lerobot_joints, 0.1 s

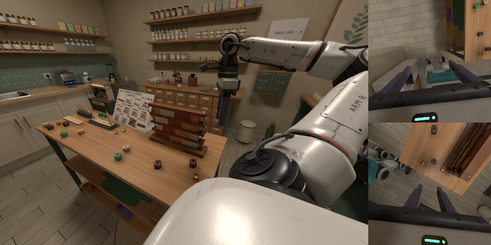R joints 51 134 -40 108 -59 99 -32, 183 -548 297, 0 0 -100, 36 -93 0, 50. L joints 162 10 -126 68 -22 107 -135, 363 85 492, 0 0 -100, 0 -100 0, 128. Torso joints 391. Base. Head -63 29. Camera 111 -81 527, 40 -78 -48, -89 -45 0
{"right_j1.pos": 51.2, "right_j2.pos": 134.1, "right_j3.pos": -39.6, "right_j4.pos": 108.2, "right_j5.pos": -58.7, "right_j6.pos": 99.3, "right_j7.pos": -32.4, "right_grip.pos": 39, "left_j1.pos": 161.6, "left_j2.pos": 9.8, "left_j3.pos": -126.2, "left_j4.pos": 68.0, "left_j5.pos": -21.5, "left_j6.pos": 107.2, "left_j7.pos": -135.1, "left_grip.pos": 100, "t1.pos": 390.7, "forward.pos": 0.0, "left.pos": 0.0, "turn_left.pos": 0.0, "pan.pos": -62.9, "tilt.pos": 28.6}

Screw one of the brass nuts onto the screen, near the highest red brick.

{"right_j1.pos": 51.8, "right_j2.pos": 132.4, "right_j3.pos": -41.0, "right_j4.pos": 114.2, "right_j5.pos": -59.8, "right_j6.pos": 95.5, "right_j7.pos": -30.4, "right_grip.pos": 39, "left_j1.pos": 161.6, "left_j2.pos": 9.8, "left_j3.pos": -126.2, "left_j4.pos": 68.0, "left_j5.pos": -21.5, "left_j6.pos": 107.2, "left_j7.pos": -135.1, "left_grip.pos": 100, "t1.pos": 390.6, "forward.pos": -0.1, "left.pos": 0.0, "turn_left.pos": 0.0, "pan.pos": -62.9, "tilt.pos": 28.6}
